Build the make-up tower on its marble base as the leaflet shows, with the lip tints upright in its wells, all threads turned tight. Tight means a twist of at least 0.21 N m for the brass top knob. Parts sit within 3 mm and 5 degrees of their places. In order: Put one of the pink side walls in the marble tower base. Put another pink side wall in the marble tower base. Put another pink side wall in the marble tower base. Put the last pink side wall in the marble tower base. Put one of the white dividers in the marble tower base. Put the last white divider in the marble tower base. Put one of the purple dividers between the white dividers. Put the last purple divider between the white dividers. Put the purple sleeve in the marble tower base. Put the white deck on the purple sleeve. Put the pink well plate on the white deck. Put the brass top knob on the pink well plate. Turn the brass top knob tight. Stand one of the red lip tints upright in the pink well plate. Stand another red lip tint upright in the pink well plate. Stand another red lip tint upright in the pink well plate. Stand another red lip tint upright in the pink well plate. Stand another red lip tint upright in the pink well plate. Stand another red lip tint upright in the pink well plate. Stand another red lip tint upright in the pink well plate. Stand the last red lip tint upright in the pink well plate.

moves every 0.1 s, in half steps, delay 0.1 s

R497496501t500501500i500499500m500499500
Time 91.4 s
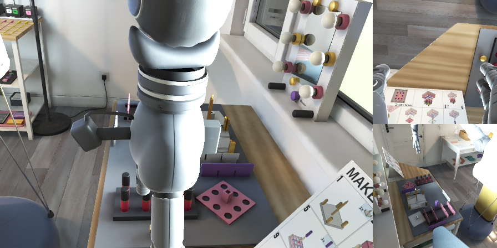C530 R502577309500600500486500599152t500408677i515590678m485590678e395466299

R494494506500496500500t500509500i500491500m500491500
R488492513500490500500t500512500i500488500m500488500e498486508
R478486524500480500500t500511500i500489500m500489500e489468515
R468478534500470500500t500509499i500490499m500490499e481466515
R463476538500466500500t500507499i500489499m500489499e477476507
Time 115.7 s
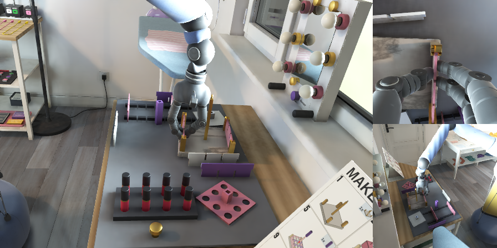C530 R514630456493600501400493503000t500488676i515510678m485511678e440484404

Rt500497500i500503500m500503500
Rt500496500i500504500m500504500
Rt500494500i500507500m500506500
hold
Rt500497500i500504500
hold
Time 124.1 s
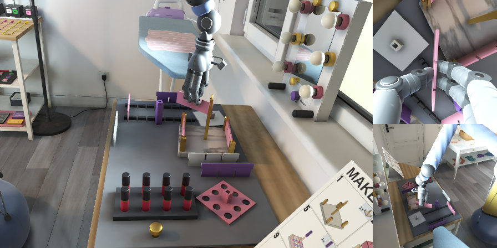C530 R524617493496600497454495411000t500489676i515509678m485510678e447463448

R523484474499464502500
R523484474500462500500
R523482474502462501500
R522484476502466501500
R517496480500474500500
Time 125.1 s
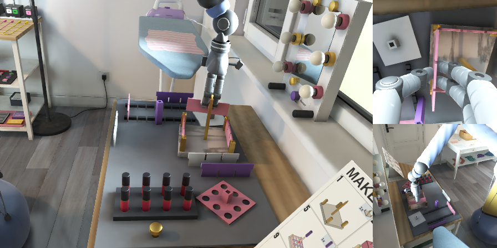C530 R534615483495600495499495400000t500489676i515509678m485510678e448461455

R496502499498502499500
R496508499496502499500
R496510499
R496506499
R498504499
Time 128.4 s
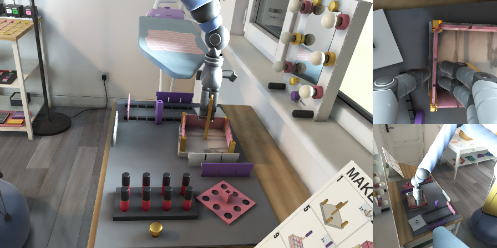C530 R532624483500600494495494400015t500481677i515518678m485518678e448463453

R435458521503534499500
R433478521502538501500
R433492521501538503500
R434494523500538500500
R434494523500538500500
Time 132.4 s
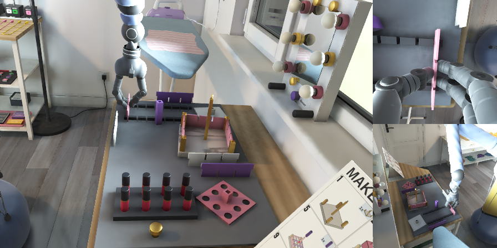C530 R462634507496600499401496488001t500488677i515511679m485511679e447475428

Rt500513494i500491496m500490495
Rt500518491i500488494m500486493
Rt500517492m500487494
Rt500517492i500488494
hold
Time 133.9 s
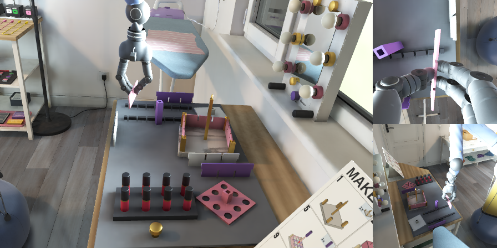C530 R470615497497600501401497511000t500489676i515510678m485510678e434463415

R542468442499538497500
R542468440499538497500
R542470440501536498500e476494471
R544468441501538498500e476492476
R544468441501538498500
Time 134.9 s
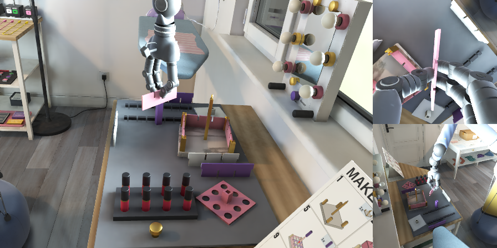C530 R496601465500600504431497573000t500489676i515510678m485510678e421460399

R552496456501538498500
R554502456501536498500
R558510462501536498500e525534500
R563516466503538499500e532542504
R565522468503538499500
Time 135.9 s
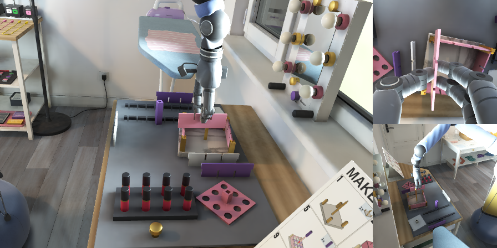C530 R530611446504600507494494600000t500489676i515510678m485510678e433481398

R511516493501508498500
R501502498
hold
hold
R498504499
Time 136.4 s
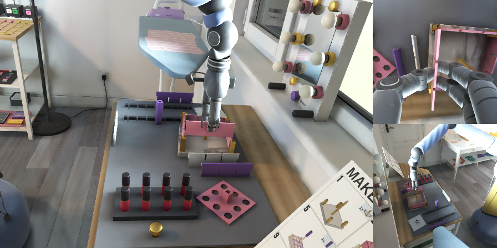C530 R533614445505600507500493600000t500489676i515510678m485510678e434484397

R500512500
R498514499
R498508499
R496502501
R494500500502500501500
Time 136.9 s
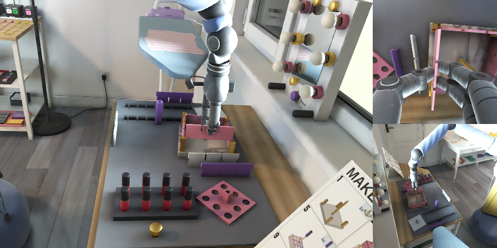C530 R533618445504600507499493600000t500489676i515510678m485510678e435486397

R496502499501500504500
R500504500499500508500
R500512500500500506500
R500518500
R496526499
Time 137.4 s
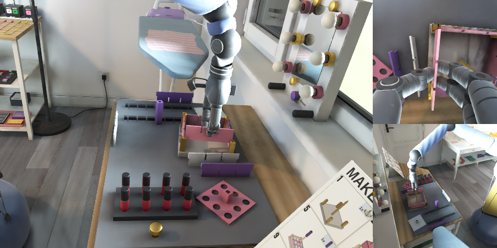C530 R533620445500600507500493600000t500489676i515510678m485510678e438489399

R496532499
R498532499
R498526499
R498516499
R496506499
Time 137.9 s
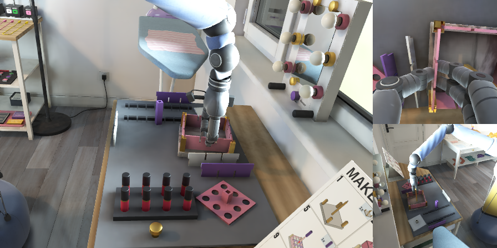C530 R533629445500600507500493600000t500489676i515510678m485510678e440494399

R496500499
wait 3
Rt500508497i500493497m500493497
Rt500499500i500499500m500499500
Rt500498500i500501500m500501500
Rt500497500i500503500m500503500
Rt500497500i500504500m500504500
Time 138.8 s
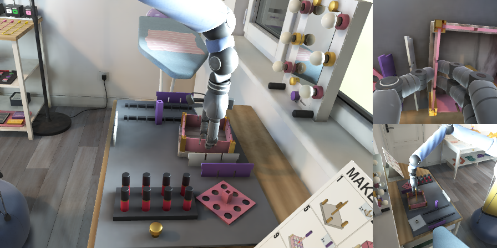C530 R533630445500600507500493600002t500487676i515512678m485512678e440495399

Rt500495500i500506500m500506500
hold
Rt500497500i500503500
Rt500498500
hold
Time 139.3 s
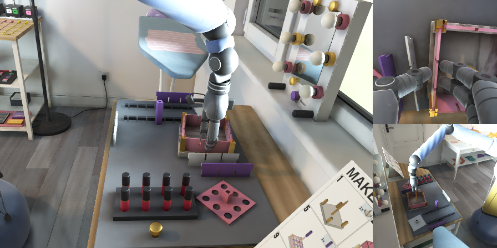C530 R533630444500600507500493600013t500482676i515518678m485518678e440495399

R496488501
R496472501
R494454492504498501500
R486442479508494501500
R477460461515490500500e472464483
R469494444523486501500e471472478
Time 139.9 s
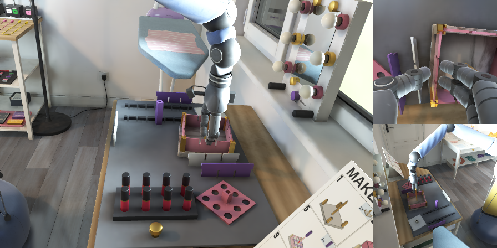C530 R532621442500599511497489599014t500481676i515518678m485518678e434486396

R471522447522486503500e480498477
R480530462515490500500
R489524482506494500500
hold
hold
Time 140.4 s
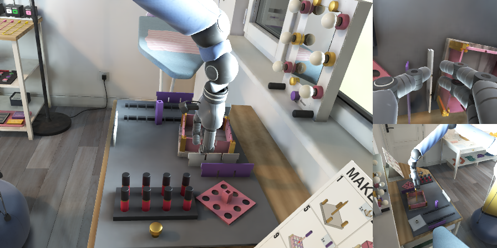C530 R527626432497597524488476596014t500481676i515518678m485518678e431486391

hold
R496496499
R498500499
R498512499
R497524501502500501500
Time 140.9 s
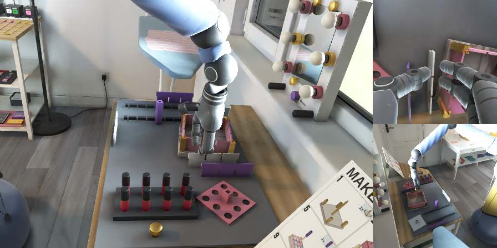C530 R527627432497597524488476596014t500481676i515518678m485518678e431486391

R497528501
R498526499
R496514499
hold
hold
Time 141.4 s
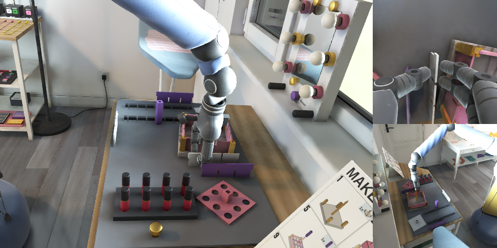C530 R527633432496597525488475596014t500481676i515518678m485518678e432490391

Rt500504500i500496500m500495500
R498498499i500495500m500494500
Rt500504500
Rt500504500i500495500m500494499
Rt500504500i500495500m500494499
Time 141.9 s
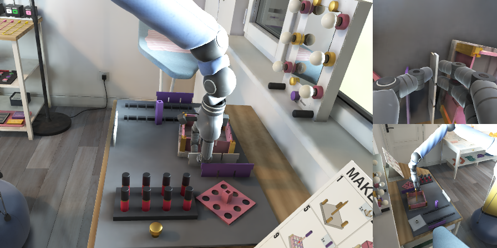C530 R527633432497597525488475596005t500485676i515513678m485513678e432491391

Rt500504500i500495500m500495500
Rt500501500i500499500m500499500
Rt500507497i500495498m500496498
Rt500513493i500491495m500491495
Rt500517491i500487494m500488494
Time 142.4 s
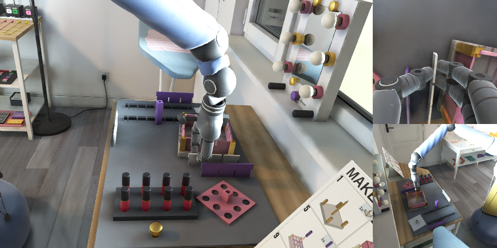C530 R527633432497597525488475596000t500487677i515511678m485509678e432490391

Rt500516492
R498494493t500516493m500487495
R498492487
hold
hold
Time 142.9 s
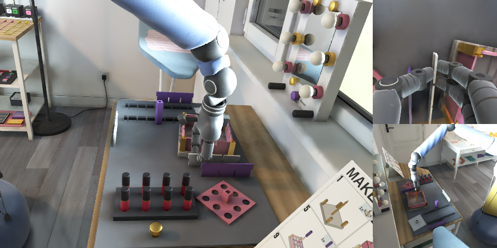C530 R527633431497597525488475596000t500488676i515510678m485509678e432490391

hold
R498480499
R497458501
R496430505498502499500
R494412513496502499500
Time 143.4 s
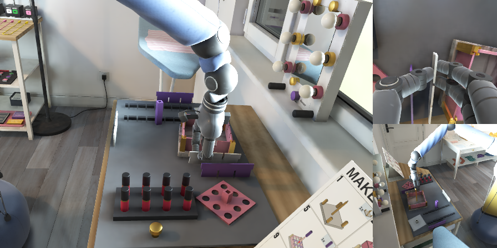C530 R527628431497597525488475596000t500488676i515510678m485509678e430485391

R492408533490502499500
R490418551485504501500
R486440571479506502500e524462556
R483464585476508503500e536476564
R482492591474508502500e549518551
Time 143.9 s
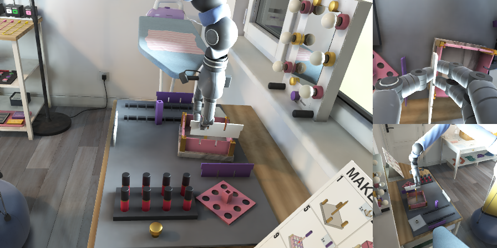C530 R525608443498599511492488599000t500488676i515510678m485509678e431472401

R483510587475508500500e557564531
R489524555484506499500e547566517
R492530525492502499500e532546512
R494520505
hold
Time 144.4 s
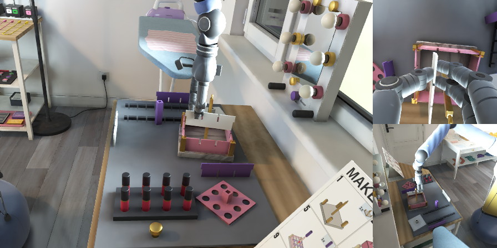C530 R523613458498600496497504600000t500488676i515510678m485509678e439482405

hold
hold
hold
R499502497515500500500e492510481
R497506495527502500500e479510462
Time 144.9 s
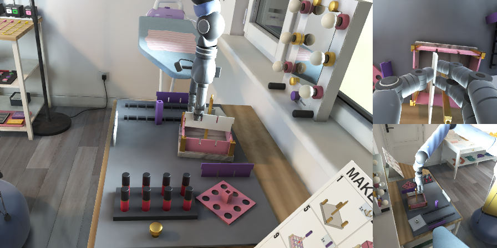C530 R523614458498600497497503600000t500488676i515510678m485509678e438482404

R495506494523502501500
R497506497
R499506502503500499500
R501502503
R498502499499500496500
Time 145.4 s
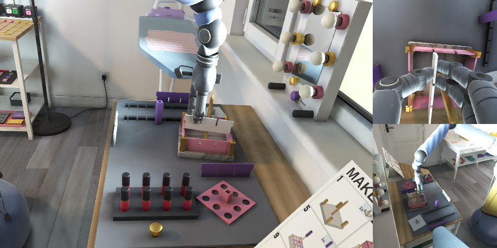C530 R523616458497599510498490599000t500488676i515510678m485509678e436484399

R494504498499500491500
R492512498
R494520498501500496500
R496526501
R497522501
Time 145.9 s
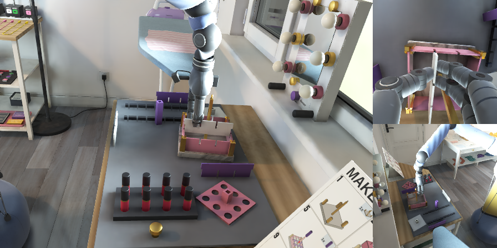C530 R522621458501600510498490600000t500488676i515510678m485509678e435486397

R497512501
R497504501
R496498499
R497498497
R496500499
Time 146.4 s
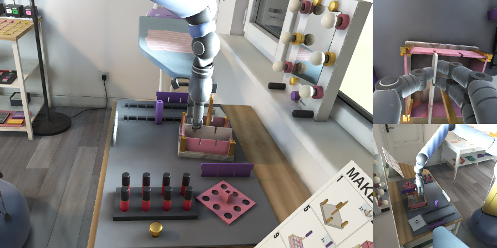C530 R522624458501600510498490600000t500488676i515510678m485509678e436488397

R496502501
R497508501
R498514499
R498516499
R498510499m500487493
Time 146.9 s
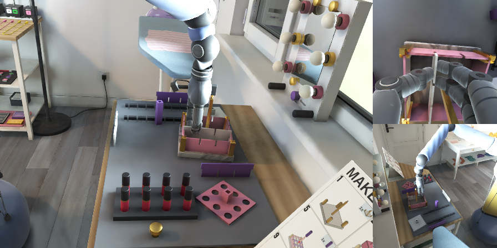C530 R522627458501600510498490600000t500488676i515510678m485509678e437490397

R498504499e508510507
hold
hold
hold
hold
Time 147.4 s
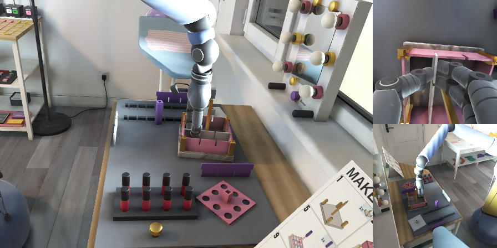C530 R522628458501600510498490600000t500488676i515510678m485509677e437490397

hold
Rt500509496i500494498m500492497
Rt500501500i500499500m500499500
Rt500499500i500501500m500501500
Rt500497500i500503500m500503500
R496498501t500496499i500504499m500504499
Rt500495500i500505500m500506500
Ri500505500
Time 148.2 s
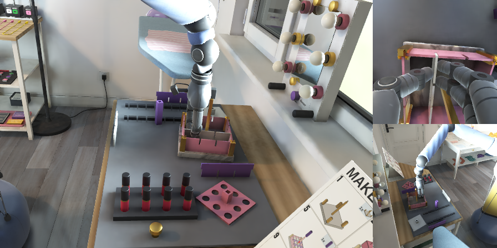C530 R522629458501600510498490599006t500485676i515513677m485512677e437490397

hold
R496486501m500502500
R491468501500502500500
R480456504499512502500t500497500i500502500m500503500
R460456513497524501500
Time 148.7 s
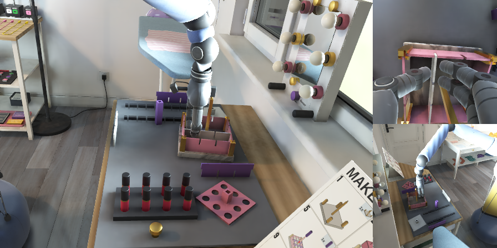C530 R521625458502600510499490600013t500482676i515517678m485517678e435487397

R444470518497534501500
R440486519499536504500
R440498519499536504500
R441502519499536504500
R441500519499538502500
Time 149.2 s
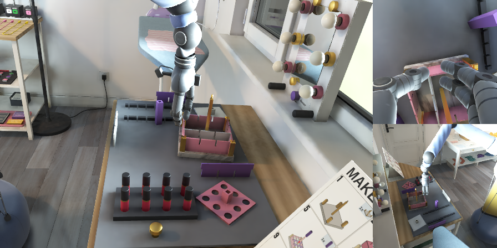C530 R507621463502600507530492595018t500479676i515519678m485519678e430484391

R440500519499538502500
R440500519499536502500
R438502518499536504500
R440502519499536504500e497502495
R441502519499536502500
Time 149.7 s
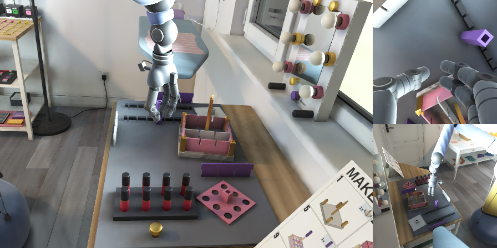C530 R492622467503600505561494579018t500479676i515519678m485519678e427484388

R440500519499538502500
R438500518499538502500
R440500519499536502500
R440502519499536502500
R441502519499536502500
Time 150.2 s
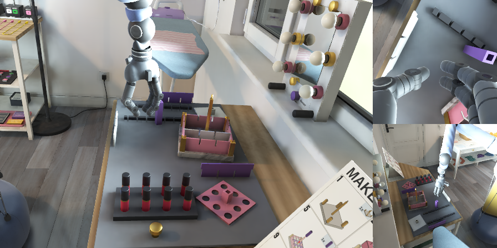C530 R474623473504600503586495550018t500479676i515519678m485519678e425484386

R439502520499536502500
R440500519500538500500
R440500519500538500500
R448504517499532502500
R463512511499522502500
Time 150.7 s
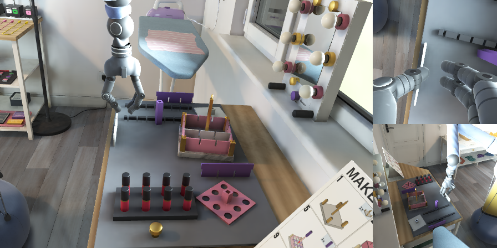C530 R460624477505600502598495521018t500479676i515519678m485519678e426487386

R479514506500512500500
R489508503500506500500
R493502502
hold
hold
